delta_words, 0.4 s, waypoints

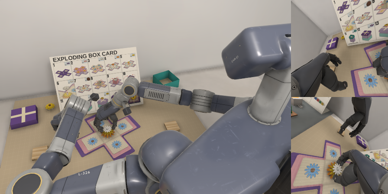R -158 764 698, 0 100 0, -98 0 -18, 37, tips 15 21 125, 24 73 125, 7 72 126, -10 40 65, -21 39 59. L -297 708 628, 0 100 0, 81 0 -59, 60, tips 15 -9 125, 24 -85 126, 6 -84 125, -10 -40 66, -22 -39 59. Camera 816, 1 64 77, 100 -2 0

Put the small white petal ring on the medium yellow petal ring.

R down 4 tipaway 0 open 4t500498500i500503500m500502500r500500500l500500500 L right 0 open 1t500500500i500500500m500500500r500500500l500500500
